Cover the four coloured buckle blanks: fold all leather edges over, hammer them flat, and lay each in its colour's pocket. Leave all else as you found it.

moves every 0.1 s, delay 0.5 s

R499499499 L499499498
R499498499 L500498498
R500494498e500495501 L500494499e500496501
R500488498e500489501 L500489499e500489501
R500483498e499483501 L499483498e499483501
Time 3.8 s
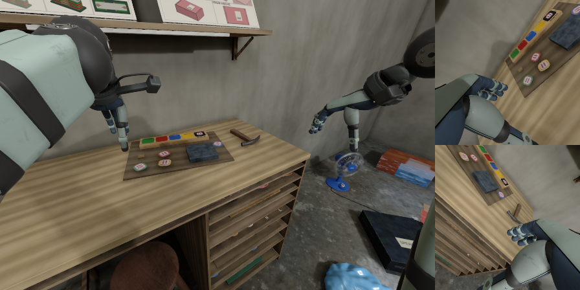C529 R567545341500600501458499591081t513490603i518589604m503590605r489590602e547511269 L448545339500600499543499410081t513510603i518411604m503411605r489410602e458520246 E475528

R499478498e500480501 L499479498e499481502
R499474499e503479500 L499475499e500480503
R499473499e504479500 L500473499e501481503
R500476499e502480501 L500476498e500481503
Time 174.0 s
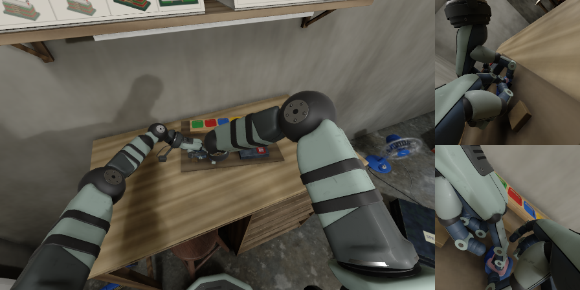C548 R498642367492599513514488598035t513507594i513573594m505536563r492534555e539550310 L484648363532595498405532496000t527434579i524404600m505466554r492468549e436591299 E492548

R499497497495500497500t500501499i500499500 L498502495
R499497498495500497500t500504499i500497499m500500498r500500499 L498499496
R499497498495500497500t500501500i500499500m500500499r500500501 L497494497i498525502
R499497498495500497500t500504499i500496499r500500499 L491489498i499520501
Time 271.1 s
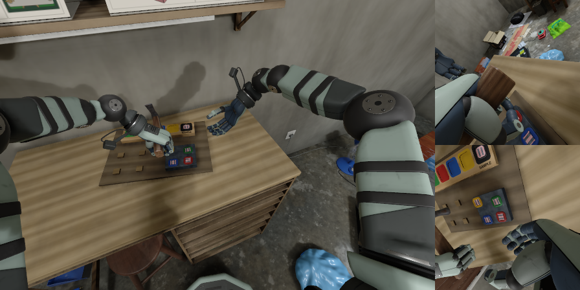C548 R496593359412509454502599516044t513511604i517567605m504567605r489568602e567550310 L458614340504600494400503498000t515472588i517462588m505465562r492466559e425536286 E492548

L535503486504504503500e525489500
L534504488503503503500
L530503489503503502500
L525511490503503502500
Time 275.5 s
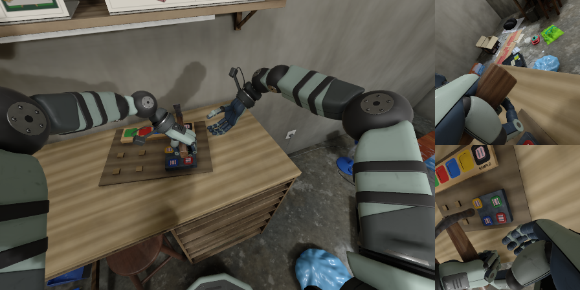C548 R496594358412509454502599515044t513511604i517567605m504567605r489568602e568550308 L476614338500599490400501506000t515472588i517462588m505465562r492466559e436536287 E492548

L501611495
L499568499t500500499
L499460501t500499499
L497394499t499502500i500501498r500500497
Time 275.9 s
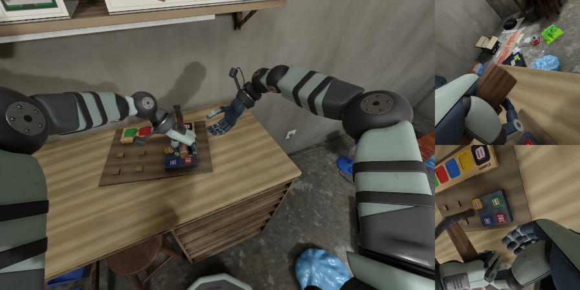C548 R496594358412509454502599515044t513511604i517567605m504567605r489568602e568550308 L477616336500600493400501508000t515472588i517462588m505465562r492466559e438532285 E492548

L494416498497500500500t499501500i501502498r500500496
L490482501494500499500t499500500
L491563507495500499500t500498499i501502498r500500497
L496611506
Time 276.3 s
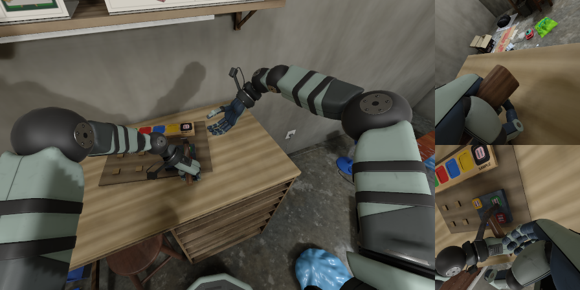C549 R496594358412509454502599515044t513511604i517567605m504567605r489568602e568550307 L477642333500600497400500509000t515472587i517462588m505465562r492466559e440541290 E492548

L499548500
L501436497i501503498
L505394495t500501501i500501500
L515435496t500498500i501504498
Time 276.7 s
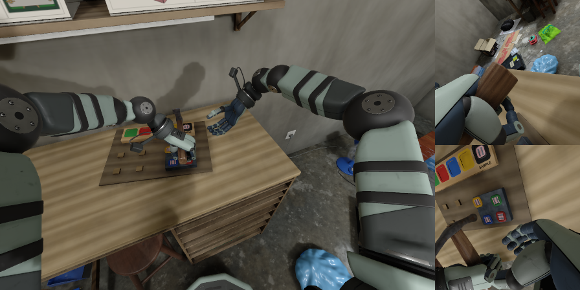C548 R496593359412509454502599516044t513511604i517567605m504567605r489568602e567550310 L474620336501600492400502509000t515473588i517463587m505465562r492466559e436540292 E492548

L517509502t500499500i501503498
L510585507t500498499i501504497
L502604505t500498499
L499514499
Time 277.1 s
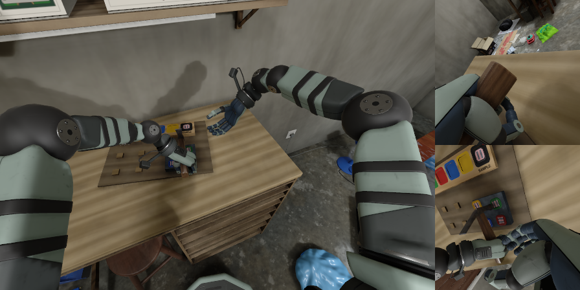C549 R496594358412509453502599515044t513511604i517567605m504567605r489568602e569549306 L475624335501600491400502509000t515472587i517462587m505466562r492466559e436535286 E492548

L498410497t500499499i501503497
L495401499501500500500t500500499
L489455506499500500500t500499499
L488540511t500500499i501503498
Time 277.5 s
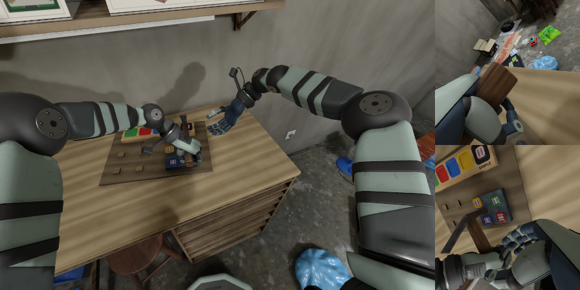C548 R496594359412509454502599515044t513511604i517567605m504567605r489568602e567550308 L479637336501599490400502509000t515472588i517462588m505466562r491466559e440551295 E492548

L493608510t500499500i501503498
L499578502m500500497
L501467498t500498499i501504497
L500395495t500501500i501501499r500500497
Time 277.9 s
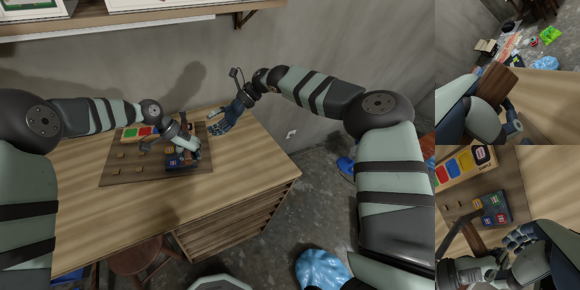C548 R496593359412509454502599516044t513511604i517567605m504567605r489568602e568550310 L477614339501600490400502509000t515472587i517462588m505466562r491466559e435537290 E492548

L501421493t500501500i501502498r500500496
L500473496t499500500
Lt500499500i501503498m500500497
hold
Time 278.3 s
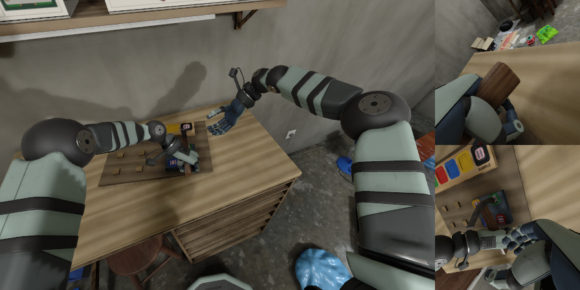C549 R496594358412509454502599515044t513511604i517567605m504567605r489568602e568549306 L476639339501599488400503509000t515472588i517462588m505466562r491466558e437548292 E492548

Lt500498499
hold
hold
hold
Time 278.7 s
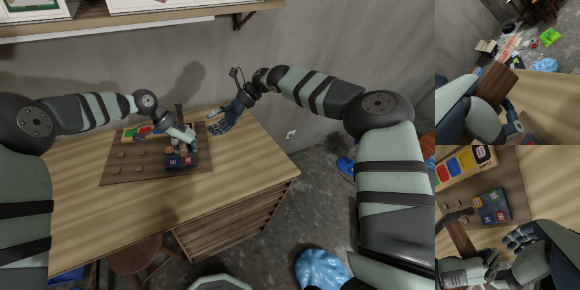C548 R496593359412509454502599516044t513511604i517567605m504567605r489568602e567550309 L476614340501599489400502509000t515472588i517462588m505466562r491466559e435539290 E492548

hold
L500514500499501499500
L500529499498501497500
L500538499498501496500
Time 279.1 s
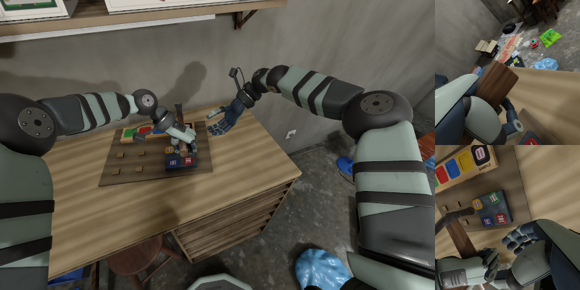C548 R496594358412509454502599515044t513511604i517567605m504567605r489568602e568550308 L476614340501599489400502509000t515471588i517462588m505466562r491466559e435539289 E492548

L500538500499501496500t500500499
L500534499500501498500
L500527498
L500519498t500499500
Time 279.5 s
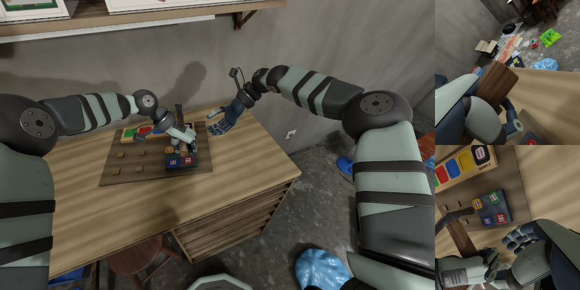C548 R496594358412509454502599515044t513511604i517567605m504567605r489568602e568550308 L476618340502599487401504510000t515471588i517462588m505466562r491466559e434544292 E492548

L500514498
L500507496
L501502493
L501499492r500500497
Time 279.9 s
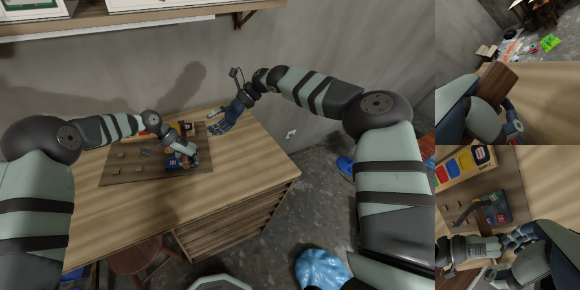C548 R496594358412509454502599515044t513511604i517567605m504567605r489568602e568550308 L477634340507598484401509511000t515472587i517463588m505466562r491466559e434555295 E492548

L501499490e497495499
L501499491
L501498492
hold
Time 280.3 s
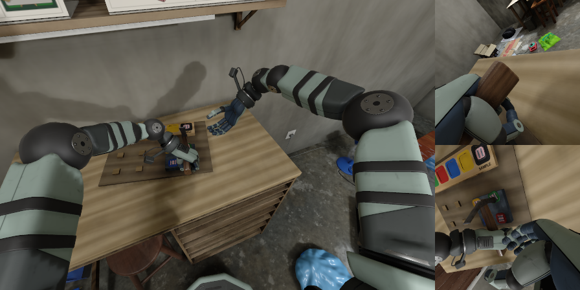C548 R496594358412509454502599515044t513511604i517567605m504567605r489568602e568550308 L477639339507599485401508511000t515472588i517462588m505466561r491466558e435556296 E492548

L500497497
L500487498i501502497
L500473498
L500461498t500499499i501503497r500500497
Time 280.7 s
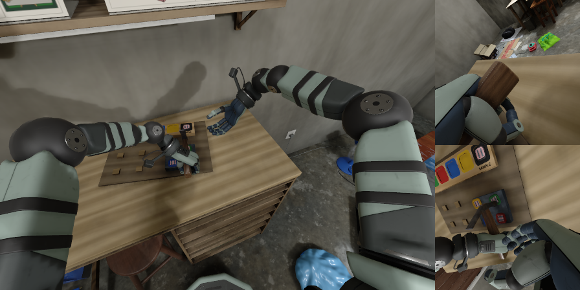C548 R496594358412509454502599515044t513511604i517567605m504567605r489568602e568550308 L477639335506599485401508511000t515472588i517462588m505466561r491466558e435553295 E492548

L500454498
L500451498
L500454499
L500470499
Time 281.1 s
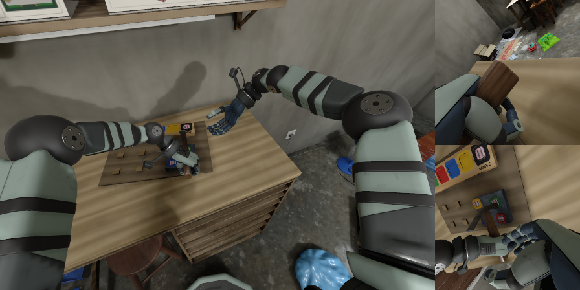C548 R496594358412509454502599515044t513511604i517567605m504567605r489568602e568550308 L477636335506599485401508511000t515472588i517462588m505466561r491466558e434549293 E492548

Li501503498
hold
hold
hold
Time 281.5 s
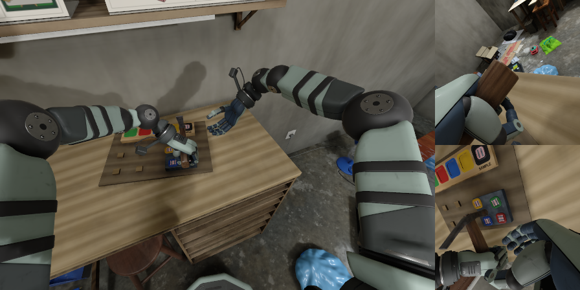C548 R496594358412509454502599515044t513511604i517567605m504567605r489568602e568550308 L477617335507599485401508511000t515471587i517462588m505466562r491466559e432539288 E492548

hold
L501506497508501501500
L501521495515501502500
L501566496512501502500
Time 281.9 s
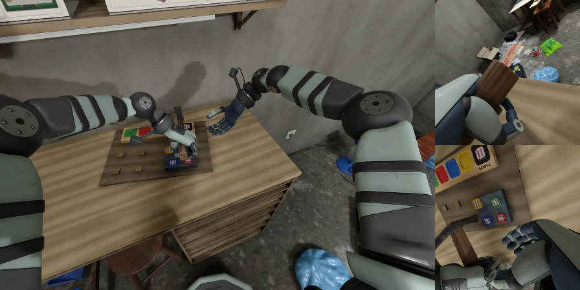C548 R496594358412509454502599515044t513511604i517567605m504567605r489568602e568550308 L477613335506599484401508511000t515472587i517462588m505466562r491466559e432538288 E492548

L500611499
L499567500
L498458500
L497395499501500500500t500501501i501502499r500500497
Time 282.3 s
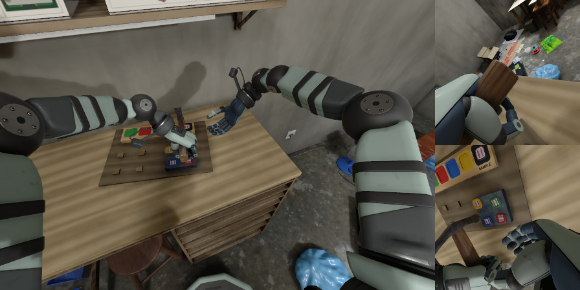C548 R496594358412509454502599515044t513511604i517567605m504567605r489568602e568550308 L478617334506600494401506513000t515472587i517462588m505466561r491466559e436535286 E492548

L495418497497500499500t499500500i501503498r500500496
L490483500494500499500
L491563506495500500500t500499499
L496611505
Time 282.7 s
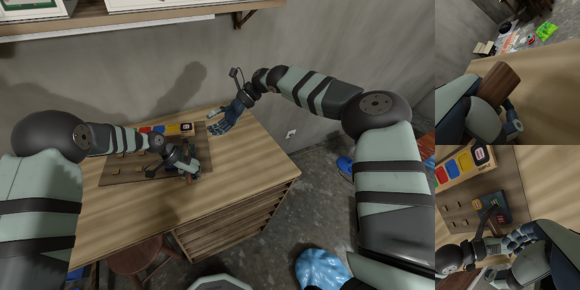C549 R496594358412509454502599515044t513511604i517567605m504567605r489568602e568550306 L477635334505600497401505513000t515472587i517462588m505466562r491466559e439543290 E492548

L499547500
L501436497
L505394496t499501500i500501499m500500497r500500497
L515433498501500500500t500498499i501503497r500500497
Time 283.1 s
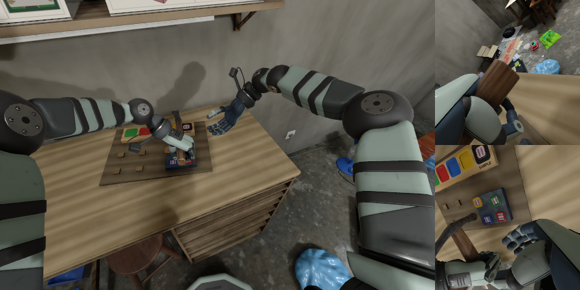C548 R496594359412509454502599516044t513511604i517567605m504567605r489568602e568550309 L474626337506600492401507513000t515472588i517462588m505466561r491466558e434543292 E492548

L516508503t500498500i501503498r500500497
L509581508i501503498
L502608504
L500525499t500498499
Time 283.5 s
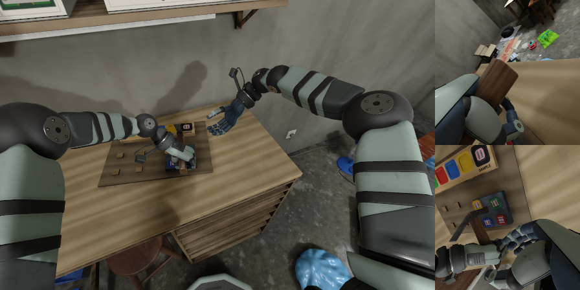C548 R496594358412509453502599515044t513511604i517567605m504567605r489568602e568550307 L475618336506600492401507513000t515472588i517463588m505466561r491466558e434538288 E492548

L499419497
L495396498t500500499i501503498
L489445503500500500500t500498498i502505496r500500497
L487522510498500500500t500499499i501504497r500500497
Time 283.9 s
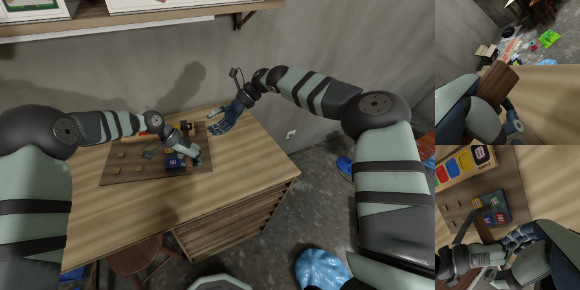C549 R496594358412509454502599515044t513511604i517567605m504567605r489568602e567550308 L479641337506599490401507513000t515472588i517462588m505466561r491466558e438554295 E492548

L491592510t500498499
L497598503
L501502498501500500500
L501406496t499499499i501503497
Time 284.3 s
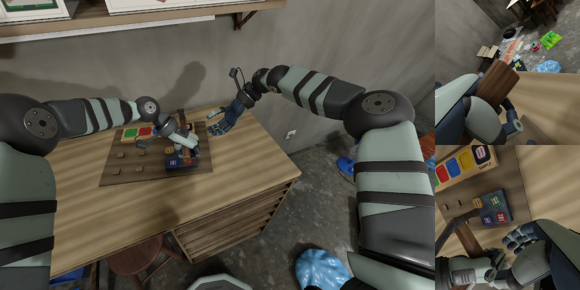C548 R496593359412509454502599516044t513511604i517567605m504567605r489568602e568550310 L476614340506599491401507513000t515472588i517462588m505466561r491466558e433540291 E492548

L501404494r500500497
L500456494t500499499
hold
L499501503
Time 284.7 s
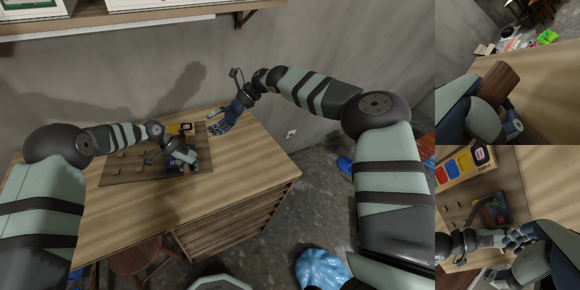C549 R496594358412509453502599515044t513511604i517567605m504567605r489568602e568550306 L476631340506599489401508513000t515471588i517462588m505466562r491466559e435555294 E492548

hold
hold
L504502486505502500500e504488494
L505518479508504500500
